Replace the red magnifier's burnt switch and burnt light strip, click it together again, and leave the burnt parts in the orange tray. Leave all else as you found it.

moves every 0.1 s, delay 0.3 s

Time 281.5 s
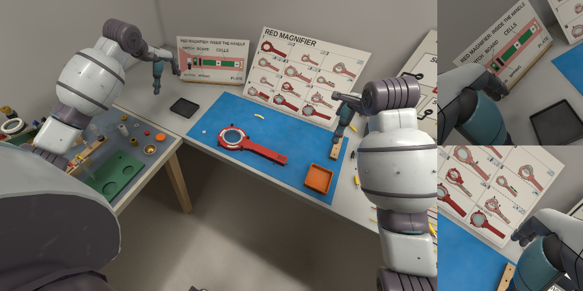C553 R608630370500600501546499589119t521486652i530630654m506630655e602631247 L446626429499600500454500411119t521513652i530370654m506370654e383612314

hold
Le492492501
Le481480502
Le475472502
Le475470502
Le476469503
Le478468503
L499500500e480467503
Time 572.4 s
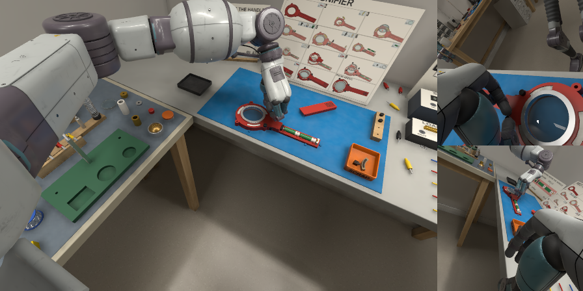C553 R631606277484598510439482577038t521529653i530587655m506587654e650535145 L545617372516599506468500595000t525455633i527428635m509445583e429554359

L500505500t500494497i500505498
L500507500t501492496i501507497m500500498
L500508501m500499497
L501509501
L501511502m500499498
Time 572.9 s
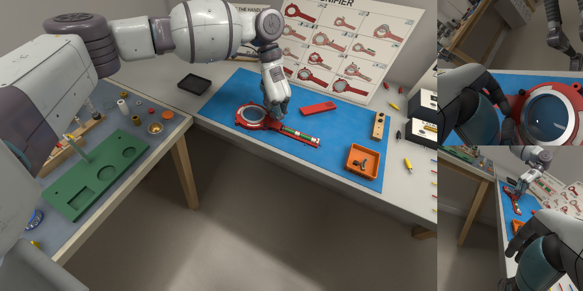C553 R631606277484598510439482577038t521529653i530587655m506587654e650535145 L545617372516599506468500595000t524455633i527428634m509445583e429554359

L500513502m500500498e502502500
L500512502
L500505501
L499501500
L499500500
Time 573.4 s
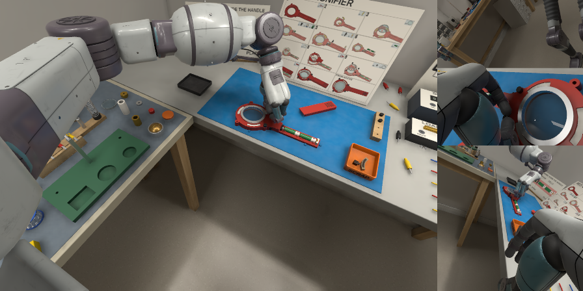C553 R631606277484598510439482577038t521529653i530587655m506587654e650535146 L545620372516598505468500595000t524453631i528429633m509444579e430555359

hold
hold
hold
Lt501495498i501505498
Lt500498499i500502499
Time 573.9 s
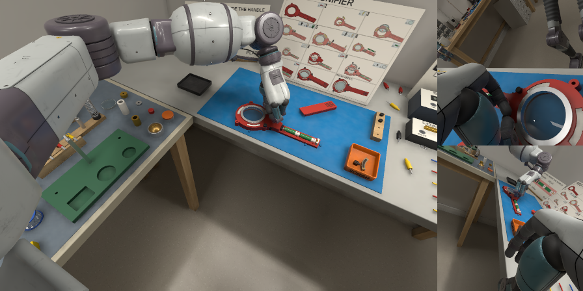C553 R631606277484598510439482577038t521529653i530587655m506587654e650535145 L545620372516599505468500595000t524453632i527429634m509444579e429555358

Lt500501500i500499500
hold
Lt500501500i500499500
Lt500501500i500499500
Lt500503500i499497500
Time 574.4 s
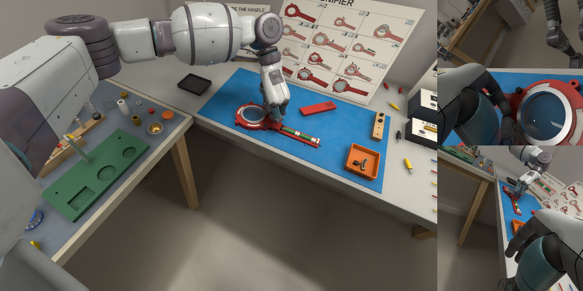C553 R631606277484598510439482577038t521529653i530587655m506587654e650535145 L545620372516599506468500595000t524454632i527428634m509444579e429555359

Lt500505500i499495500
Li499495500
Lt501502500i500496500
Li500497501
L500497500t500499500
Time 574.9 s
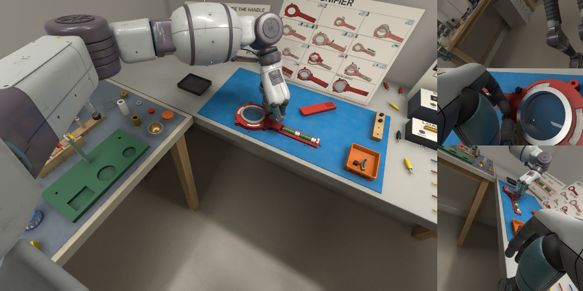C553 R631606277484598510439482577038t521529653i530587655m506587654e650535145 L545620372516599506468500595003t524458632i527425633m509444579e429555359

L500494500
L500493500t500500501i500501501m500501504
L500493500t500502501m500501508
L500495500499500503500m500502509
L501497500498500506500m500501509
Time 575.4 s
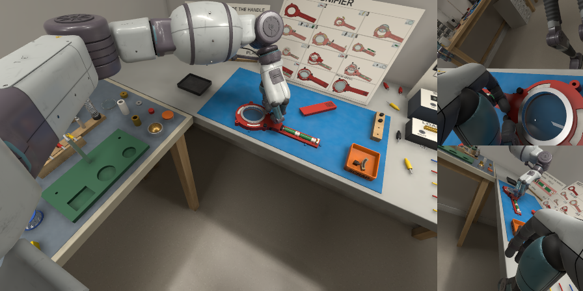C553 R631606277484598510439482577038t521529653i530587655m506587654e650535145 L545619372516599506468500595006t524459632i527421634m509444579e429554359

L503498499497500508500i499500500m500500506
L504498499497501509500m500499504
L503498500497501508500i500499500m500499502e517493502
L502498500498500506500
hold
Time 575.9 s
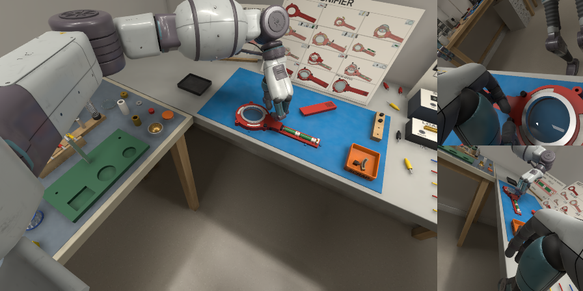C553 R631606277484598510439482577038t521529653i530587655m506587654e650535145 L545616371509600503468500595006t524461633i527423635m509447590e433553359

Lm500500501
hold
hold
Lt500499500i500501500
Lt500496500i500505500
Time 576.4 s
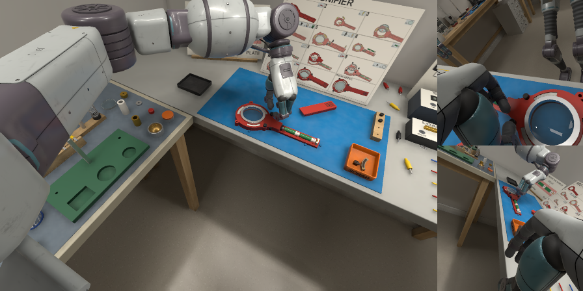C553 R631606277484598510439482577038t521529653i530587655m506587654e650535145 L546615371501600500468500595007t524461633i527422635m509446593e439551360

hold
Li500505500
Lt500497500i501505500
Li501505500
Lt500497500i501505500
Lt500497500i500505500
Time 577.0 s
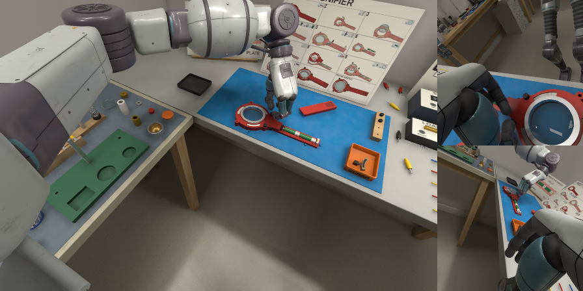C553 R631606277484598510439482577038t521529653i530587655m506587654e650535145 L546615371501600500468500595000t524457633i527427635m509446593e439551360

Lt500497500
Lt500496500
Lt500496500
L500502500t500496500i500501500
L500504500t500500499i500502499
L500506500t501499499i501503499m500500497
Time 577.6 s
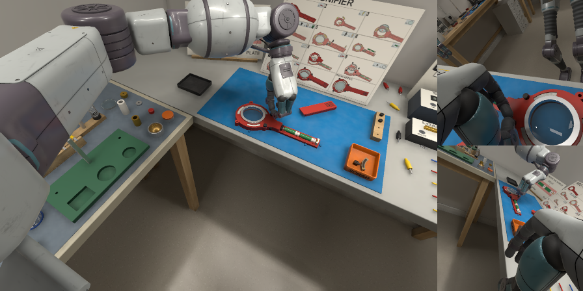C553 R631606277484598510439482577038t521529653i530587655m506587654e650535145 L545615371501600500468500595000t524453633i528434635m509446593e439551360

L500506501m500501496
L500507502t500498499
L500509502t500497499i500503499m500500496
L500511502t501494498i501506498
L501512503t501492497i501508497m500500496
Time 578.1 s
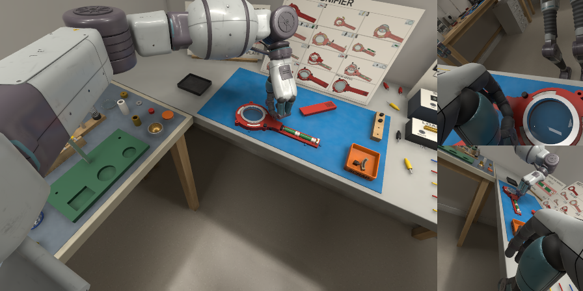C553 R631606277484598510439482577038t521529653i530587655m506587654e650535145 L546617371501600500468500595000t524452633i528435635m509446591e439551360

L500511503m500500496
Lt501493497m500500496
L500504501m500500496
L500500500m500500496
Li501507497m500499497
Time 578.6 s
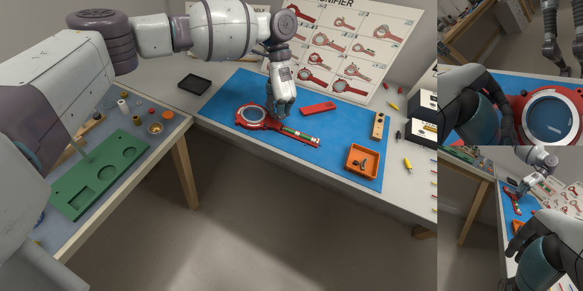C553 R631606277484598510439482577038t521529653i530587655m506587654e650535146 L546619372501600500468500595000t524450632i528436634m509446585e440553360

L500500501m500499498
Lm500498498
Lm500499499
hold
Lt501497498i500502498m500501503
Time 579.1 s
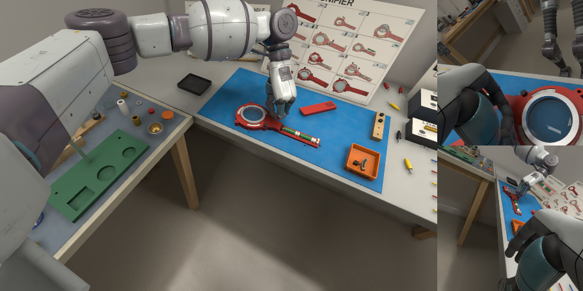C553 R631606277484598510439482577038t521529653i530587655m506587654e650535145 L546618372501600500468500595000t524451633i528436634m509445580e439552360

Lt500505500i499493500m500502509
Lt500511502i498487501m500501509
Li498487501
Lt500508501m500500503
Lt500503499m500500505
hold
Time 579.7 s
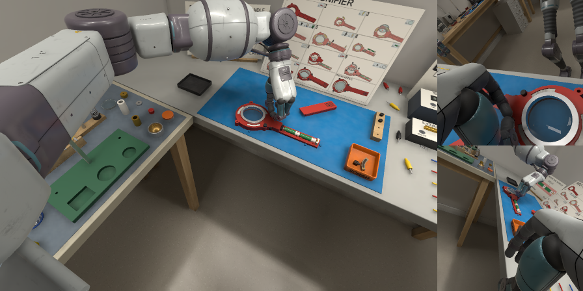C553 R631606277484598510439482577038t521529653i530587655m506587654e650535145 L546618372501600500468500595000t524457633i527427635m509446587e439553360

L500499499
L500493499e500493501
L502486500
L511482500500497500500
L523484499501493500500
